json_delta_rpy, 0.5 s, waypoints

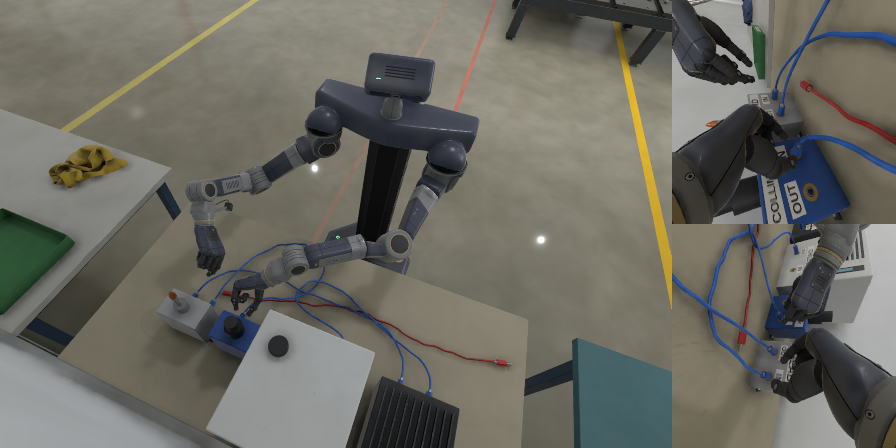R 626 -374 122, 61 -22 -76, 35 94 1, 16, tips 15 25 124, 15 68 125, 7 43 74, -10 40 66, -22 39 59. L 683 -217 80, 72 -2 -69, 2 100 -1, 17, tips 16 -24 124, 15 -68 126, 6 -44 69, -10 -41 62, -22 -39 56. Base. Camera 945 149 1058, -55 -19 -81, -37 93 4

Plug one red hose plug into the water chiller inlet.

{"right": {"position": {"x": -8.4, "y": 23.7, "z": 2.6}, "rotation": {"roll": 0.9, "pitch": 2.2, "yaw": -10.2}, "thumb": {"thumb_x": 0.2, "thumb_y": -0.1, "thumb_z": 0.0}, "index": {"index_x": -0.1, "index_y": -0.3, "index_z": 0.0}, "middle": {"middle_x": 0.0, "middle_y": 0.1, "middle_z": 0.2}, "ring": {"ring_x": 0.0, "ring_y": -0.1, "ring_z": -0.1}, "little": {"little_x": 0.2, "little_y": 0.1, "little_z": -0.2}}, "left": {"position": {"x": -46.9, "y": 107.1, "z": 50.2}, "rotation": {"roll": -1.1, "pitch": 8.6, "yaw": 18.7}, "thumb": {"thumb_x": 0.4, "thumb_y": -0.3, "thumb_z": -0.4}, "index": {"index_x": -0.1, "index_y": -0.4, "index_z": 0.0}, "middle": {"middle_x": -0.3, "middle_y": 0.2, "middle_z": 4.3}, "ring": {"ring_x": 0.0, "ring_y": -0.1, "ring_z": 2.9}, "little": {"little_x": -0.1, "little_y": -0.1, "little_z": 2.7}}, "base": {"forward": 0.0, "left": 0.1, "turn_left": 0.0}}
